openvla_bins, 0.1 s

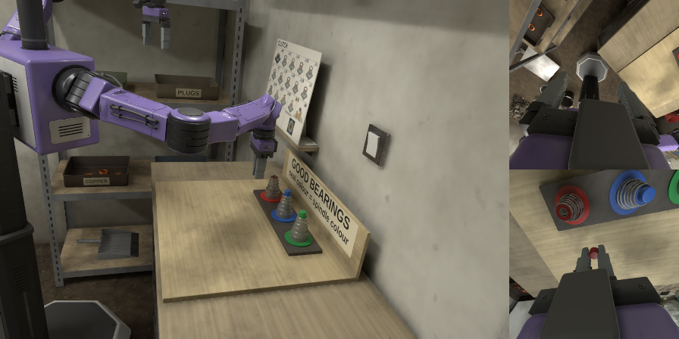R 11 12 1183, -12 91 40, 26 42 -87, 17. L -364 -465 1368, -10 91 40, 78 33 -54, 94. Base. Camera 1481, 11 -91 -40

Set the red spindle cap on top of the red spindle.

139 125 138 128 128 128 21 128 128 128 128 128 128 255 128 128 128
